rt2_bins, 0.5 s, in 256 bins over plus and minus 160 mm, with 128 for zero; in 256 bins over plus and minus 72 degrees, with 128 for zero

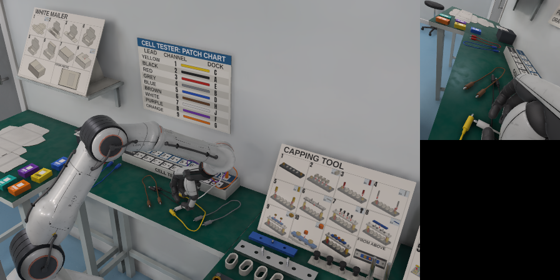R 540 -222 16, -18 15 -97, 63 77 0, 9, tips 25 45 154, 25 88 157, 9 62 105, -14 57 94, -30 56 84. Base. Camera -620 -691 983, 83 26 -49, 29 -96 -1

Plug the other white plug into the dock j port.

0 128 129 114 128 128 129 243 128 130 128 128 126 128 128 128 128 128 128 128 128 128 128 128 128 128
